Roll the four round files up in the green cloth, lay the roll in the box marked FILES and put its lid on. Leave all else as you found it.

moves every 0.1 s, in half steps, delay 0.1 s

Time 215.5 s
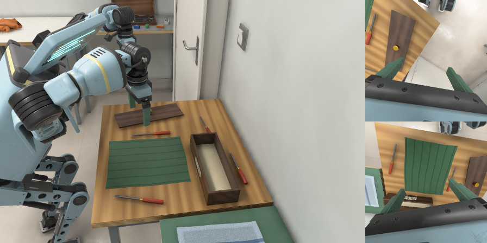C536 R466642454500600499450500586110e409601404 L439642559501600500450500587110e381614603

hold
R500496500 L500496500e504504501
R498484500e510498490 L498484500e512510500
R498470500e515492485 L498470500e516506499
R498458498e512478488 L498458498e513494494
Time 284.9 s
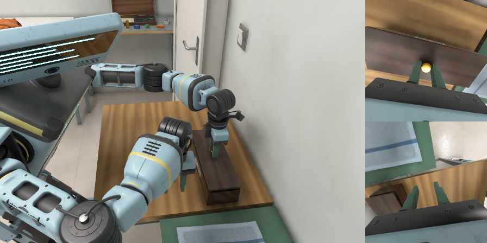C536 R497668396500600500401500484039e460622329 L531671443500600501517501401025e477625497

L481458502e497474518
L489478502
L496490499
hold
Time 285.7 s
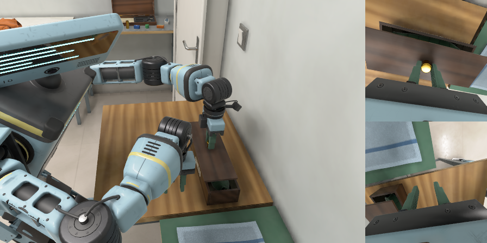C536 R497668396500600500401500484039e460622329 L528662442500600500516500401025e477620499

L524550492500498500500
L515538497
L506528499
L502522500
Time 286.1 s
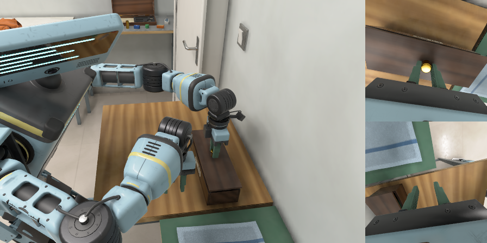C536 R497668396500600500401500484039e460622329 L532672441500600500517500401025e477625495

L500516500
L500512502
L499510504
L499510506
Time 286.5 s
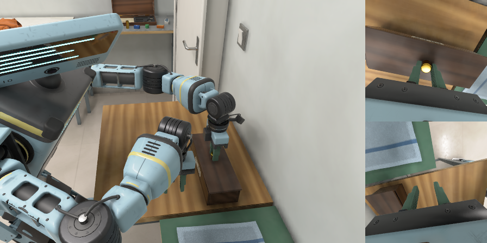C536 R497668396500600500401500484039e460622329 L532674441500600500517500401025e477627495

L498512510
L498512512
L498514512
hold
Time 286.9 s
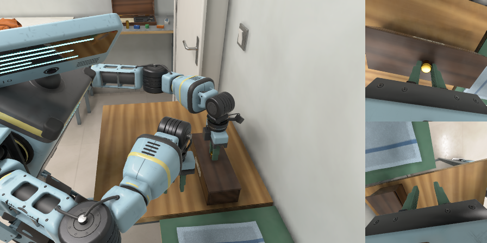C536 R497668396500600500401500484039e460622329 L532674442501600500517500401025e477627496

L500516508
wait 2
L500514508
L500512510
L500512512
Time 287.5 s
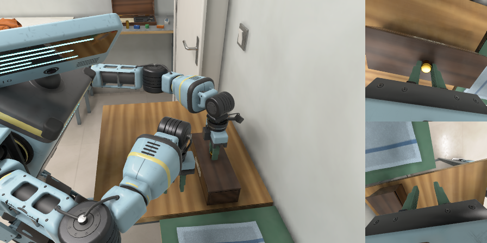C536 R497668396500600500401500484039e460622329 L532675443501600500517500401025e477627497

L500510510
R500500500 L499506504
L500508502
hold
hold
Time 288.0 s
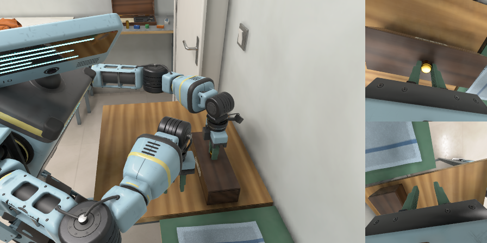C536 R497668396500600500401500484039e460622329 L532675444500600500517500401025e477628498

L500508498
L501506494
L502506490
L502508488
hold
L498508498
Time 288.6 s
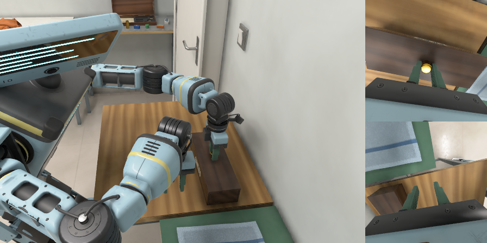C536 R497668396500600500401500484039e460622329 L532676443500600501517501401025e477628496

hold
hold
hold
L498508502
L497508506
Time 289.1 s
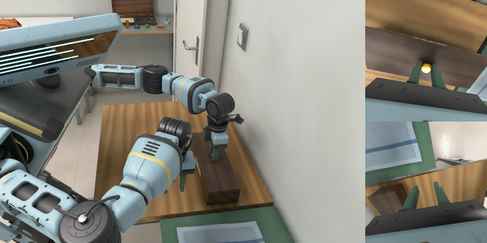C536 R497668396500600500401500484039e460622329 L532676443501600501517501401025e477628496

L497508507
L498508510
hold
L499510504
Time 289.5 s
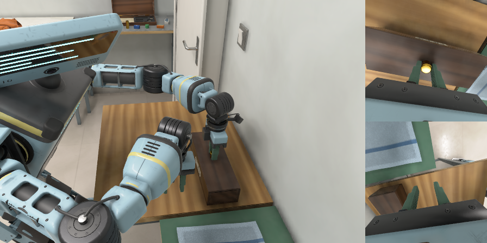C536 R497668396500600500401500484039e460622329 L532676444501600500517500401025e477628498

L500510502
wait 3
L500494498
L499476494
L491452492e498470498
L481438492500502500500e496464509
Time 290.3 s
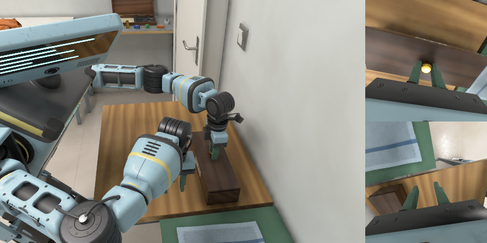C536 R497668396500600500401500484039e460622329 L532674443500600500517500401025e477627497

L480442498
L482456500
L490476500
hold
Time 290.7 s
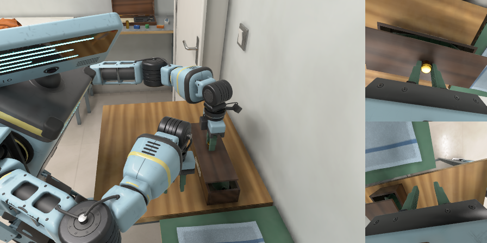C536 R497668396500600500401500484039e460622329 L527662442500600500516500401025e477620499

hold
hold
L515524497
L525548495
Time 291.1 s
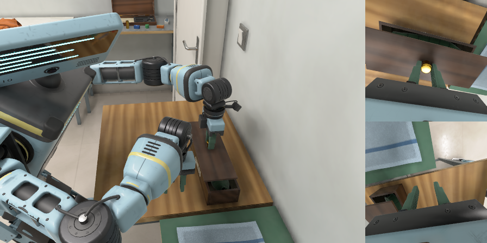C536 R497668396500600500401500484039e460622329 L528664442500600500516500401025e477621498

L524552494500498500500
L515536497
L507528497
L502522498
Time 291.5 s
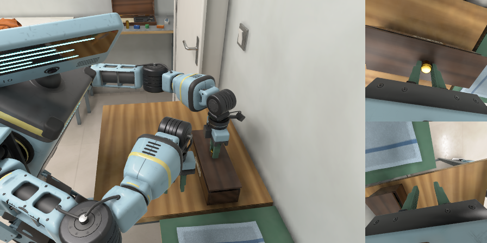C536 R497668396500600500401500484039e460622329 L532673441500600500517500401025e477626494

L500516500
L500512502
L499508504
L499510506
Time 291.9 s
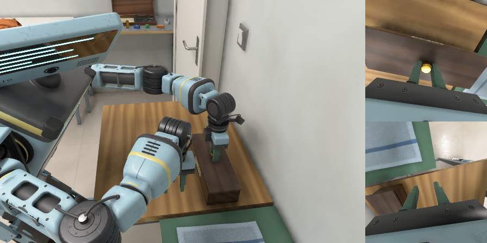C536 R497668396500600500401500484039e460622329 L532675441500600499517499401025e477627495

L498512510
L498512512
L498514512
L498516510
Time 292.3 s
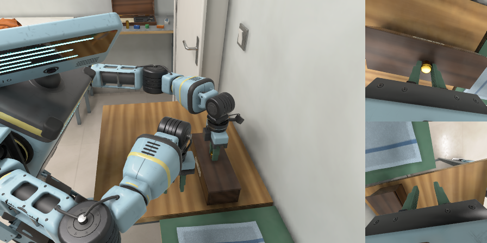C536 R497668396500600500401500484039e460622329 L532675442501600500517499401025e477627496

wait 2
L500514508
L500514510
L500514512
L498512510
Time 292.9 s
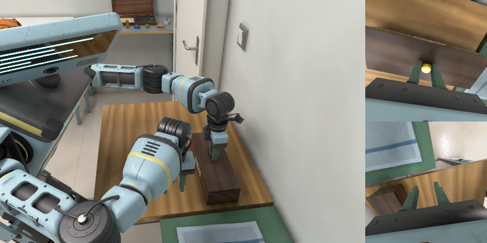C536 R497668396500600500401500484039e460622329 L532676443500600500517500401025e477628497

hold
L499508504
L500508502
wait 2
L500508498
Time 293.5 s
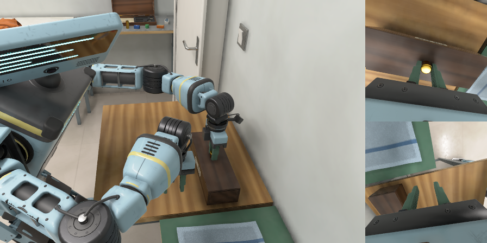C536 R497668396500600500401500484039e460622329 L532676444500600500517500401025e477628498

L501508494
L502508492
L502508488
L502508492
L500508498
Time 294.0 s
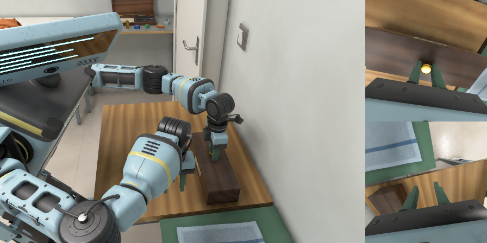C536 R497668396500600500401500484039e460622329 L532676443500600500517500401025e477628496

hold
hold
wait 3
L498508502
L497508506
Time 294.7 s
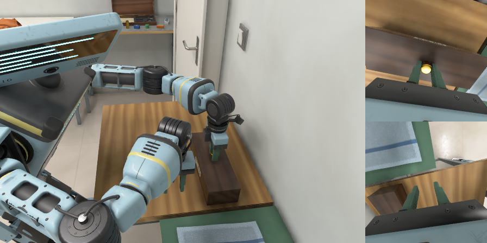C536 R497668396500600500401500484039e460622329 L532676443500600501517501401025e477628496

L498508510e499498514
L498508510
L498510508
L499510504
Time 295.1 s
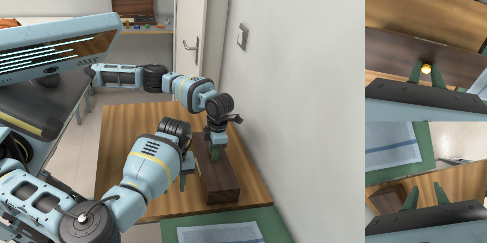C536 R497668396500600500401500484039e460622329 L532676443501600500517500401025e477627498

hold
hold
L500494498
L499476494
L491450492
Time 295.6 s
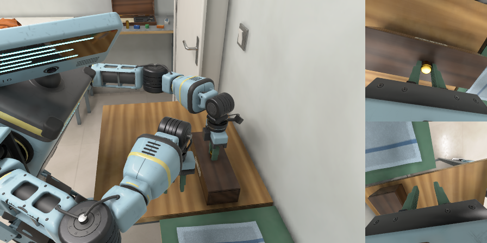C536 R497668396500600500401500484039e460622329 L532675443500600500517500401025e477627497

L481436492500502498500
L478440498
L482452500
L489474502
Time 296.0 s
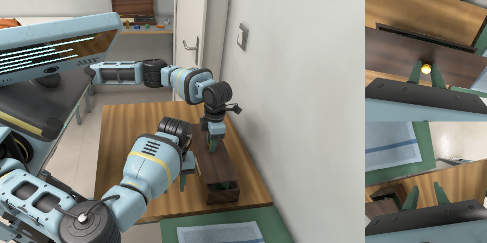C536 R497668396500600500401500484039e460622329 L528664442501600500516500401025e477622498

hold
hold
hold
L513526494
L524552490
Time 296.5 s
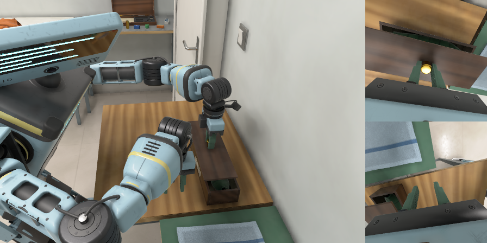C536 R497668396500600500401500484039e460622329 L528662442501600500516500401025e477622498

L522556492
L515540495500498500500
L507528497e499508494
L502522500e500504500
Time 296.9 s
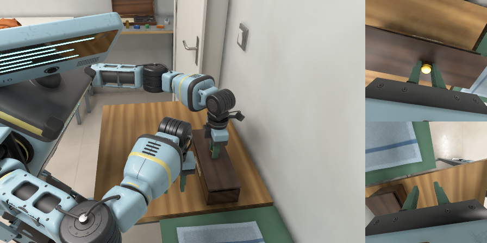C536 R497668396500600500401500484039e460622329 L532673441500600500517500401025e477626494

L500516502
L500512502
L499510504
L499510506
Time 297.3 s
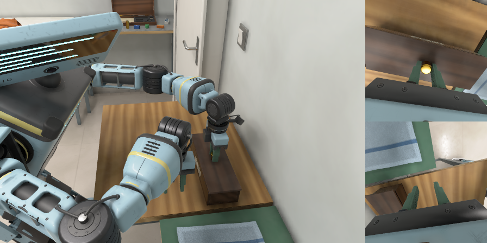C536 R497668396500600500401500484039e460622329 L532675441501600499517499401025e477627495

L498512510
L498514512
L498514512
L498516510
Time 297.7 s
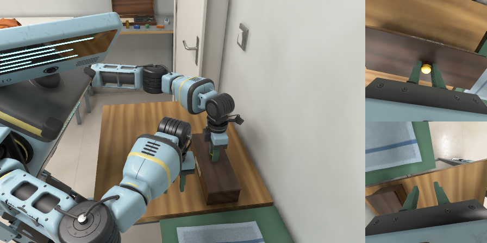C536 R497668396500600500401500484039e460622329 L532676441501600499517499401025e477627496

hold
L500516508
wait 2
L500516508502500502525
L500512508502500502529
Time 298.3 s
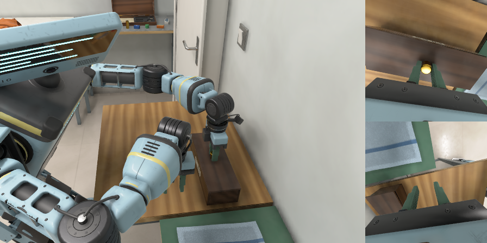C536 R497668396500600500401500484039e460622329 L532676442501600500517500401030e477627497

L499492506
L498468502502500500515
L488440510
L473426523
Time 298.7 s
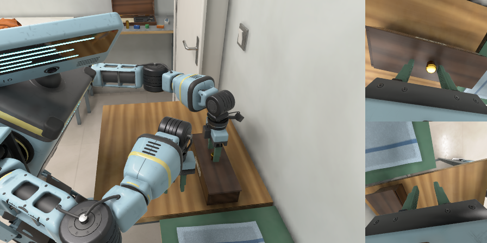C536 R497668396500600500401500484039e460622329 L531672443500600500517500401060e477626497

L457436545
L444454558e488480593
L436466565
L432466566
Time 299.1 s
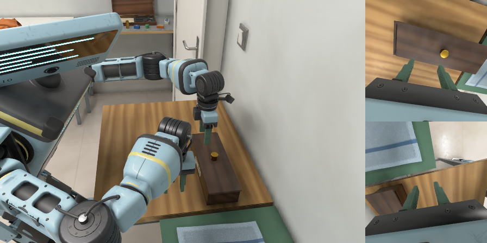C536 R497668396500600500401500484039e460622329 L521660453501600500517500401060e476621511

L432468566e473472586
L437470563e467470583
L449476551e474480560
L463486535
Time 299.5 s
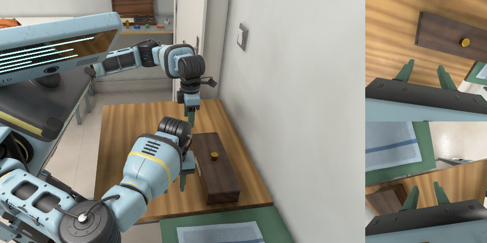C536 R497668396500600500401500484039e460622329 L506653468501600500517500401060e468616533

L482490517
hold
L500500500
hold
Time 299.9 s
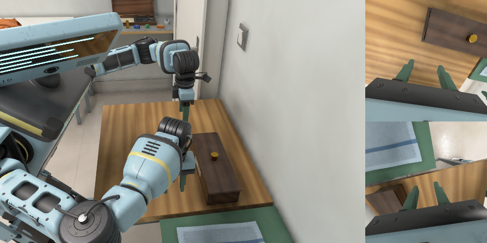C536 R497668396500600500401500484039e460622329 L504651470500600500517500401060e467615535

L502502498
L513508486
L526516470
L544524450
L559532436500500500497
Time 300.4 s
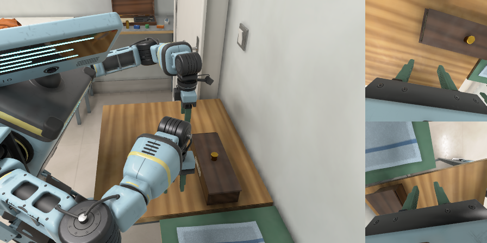C536 R497668396500600500401500484039e460622329 L508653466500600501517501401060e470616528

L567536429
L569536428
L567536428
L564536431
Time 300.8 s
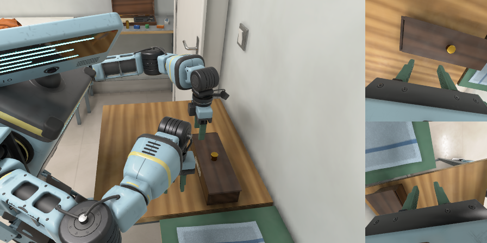C536 R497668396500600500401500484039e460622329 L520660453499600501517501401057e475619514

L552528445
L539520459
L520510480498500498500
hold
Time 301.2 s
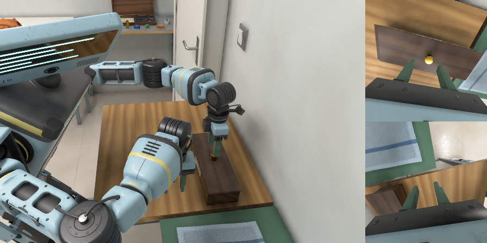C536 R497668396500600500401500484039e460622329 L532666440500600501517501401057e476621493

hold
hold
L502514500500500500494
L504528501500500500489e500508502
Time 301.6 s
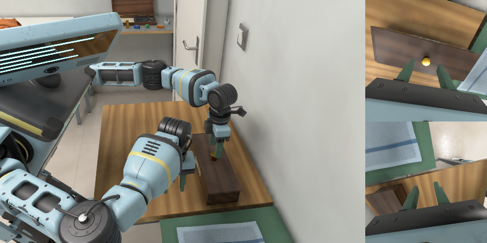C536 R497668396500600500401500484039e460622329 L532666440500600500517500401057e477622493

L504536501
L504532501
L500520500
hold
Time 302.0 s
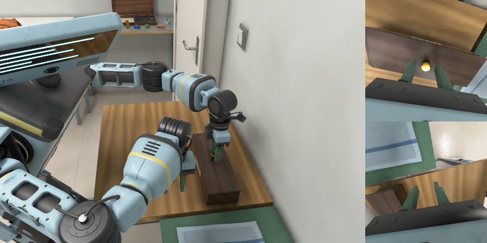C536 R497668396500600500401500484039e460622329 L533673440500600500517500401046e477624493

L500500502
L500500502500500500460
L500500500500500500460
L500500498500500500460
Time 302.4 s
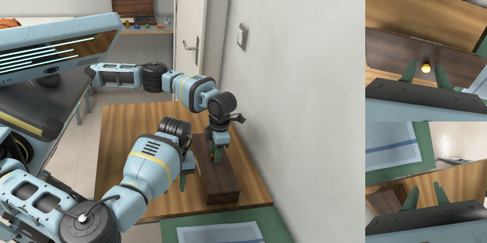C536 R497668396500600500401500484039e460622329 L533674441500600500517500401034e477624493

L500500500500500500473
L500500500
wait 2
L499500504
L498502508
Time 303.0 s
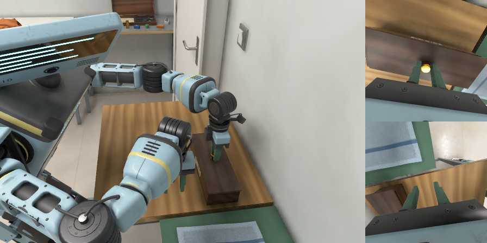C536 R497668396500600500401500484039e460622329 L533674441500600500517500401025e477624494

L500502512
L499502514
L498504512
L498506510
